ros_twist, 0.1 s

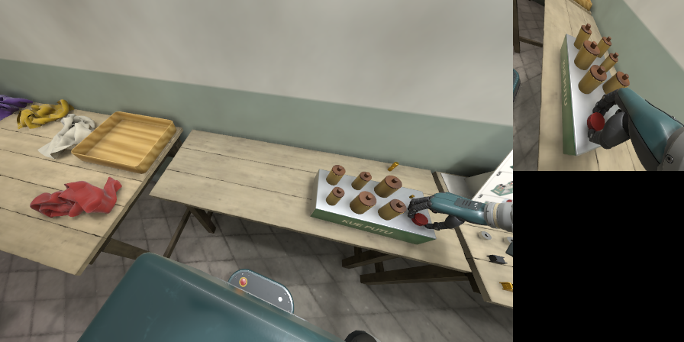R 469 -385 100, 0 1 -100, 51 86 1, 32, tips 15 23 125, 24 69 126, 6 70 126, -10 40 66, -21 39 60. Base. Camera 120 20 619, 53 21 -82, 36 -93 0

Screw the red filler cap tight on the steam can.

twist: {linear: {x: 0.000, y: 0.001, z: 0.003}, angular: {x: -0.03, y: 0.00, z: 0.05}}
gripper: {position: 0.016}
thumb: {thumb_x: -0.001, thumb_y: 0.011, thumb_z: -0.014}
index: {index_x: 0.000, index_y: 0.000, index_z: 0.000}
middle: {middle_x: 0.000, middle_y: 0.000, middle_z: 0.000}
ring: {ring_x: 0.000, ring_y: 0.000, ring_z: 0.000}
little: {little_x: 0.000, little_y: 0.000, little_z: 0.000}
cmd_vel: {linear: {x: 0.000, y: 0.000}, angular: {z: 0.00}}
